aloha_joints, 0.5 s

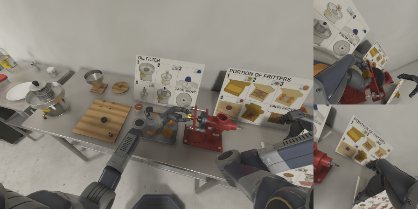R joints 22 36 39 116 -1 -114 -37, 358 -477 1071, 0 0 -100, 91 -42 0, 96, tips 15 -12 123, 21 106 124, 4 106 125, -13 107 122, -28 104 102. L joints -16 17 -6 68 92 -46 1, 483 -151 992, -26 -97 0, -96 26 10, 20, tips 15 -30 124, 23 -64 124, 5 -66 125, -10 -42 56, -22 -42 51. Torso joints 670. Base. Head 0 50. Camera 111 -1 1527, 64 0 -77, 0 -100 0
[-0.286, 0.291, -0.111, 1.194, 1.600, -0.797, 0.018, 0.21, 0.015, -0.030, 0.124, 0.023, -0.064, 0.124, 0.005, -0.066, 0.125, -0.010, -0.042, 0.056, -0.022, -0.042, 0.051, 0.389, 0.637, 0.679, 2.019, -0.017, -1.997, -0.648, 1.00, 0.015, -0.012, 0.123, 0.021, 0.106, 0.124, 0.004, 0.106, 0.125, -0.013, 0.107, 0.122, -0.028, 0.104, 0.102, 0.670, 0.000, 0.000, 0.000, 0.002, 0.871]

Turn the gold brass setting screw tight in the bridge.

[-0.361, 0.330, -0.010, 1.001, 1.988, -0.912, -0.668, 0.29, 0.015, -0.025, 0.124, 0.022, -0.068, 0.125, 0.005, -0.070, 0.125, -0.010, -0.042, 0.056, -0.021, -0.042, 0.051, 0.388, 0.636, 0.679, 2.019, -0.017, -1.997, -0.648, 1.00, 0.015, -0.012, 0.123, 0.021, 0.106, 0.124, 0.004, 0.106, 0.125, -0.013, 0.107, 0.122, -0.028, 0.104, 0.102, 0.670, 0.000, 0.000, 0.000, 0.002, 0.871]
